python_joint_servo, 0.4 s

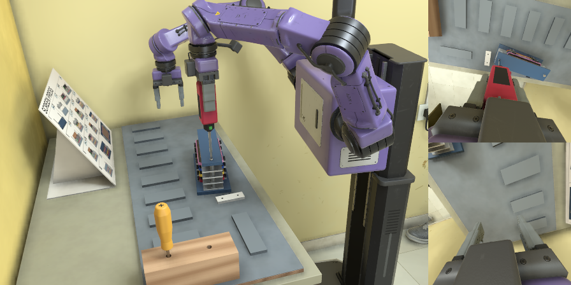R joints 147 29 29 87 -13 -91 -37, 542 -255 145, 0 0 -100, 100 -3 0, 70. L joints 157 24 50 90 3 -112 89, 442 121 278, 0 0 -100, 13 -99 0, 46. Torso joints 656. Base. Camera 514 1119 662, -7 -89 -45, -99 11 -6
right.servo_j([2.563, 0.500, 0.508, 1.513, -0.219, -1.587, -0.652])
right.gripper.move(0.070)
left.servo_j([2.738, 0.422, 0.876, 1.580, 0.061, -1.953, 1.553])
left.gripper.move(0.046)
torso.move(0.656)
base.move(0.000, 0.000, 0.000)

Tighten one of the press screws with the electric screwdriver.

right.servo_j([2.559, 0.498, 0.509, 1.508, -0.217, -1.589, -0.653])
left.servo_j([2.730, 0.425, 0.875, 1.590, 0.047, -1.937, 1.548])
left.gripper.move(0.036)
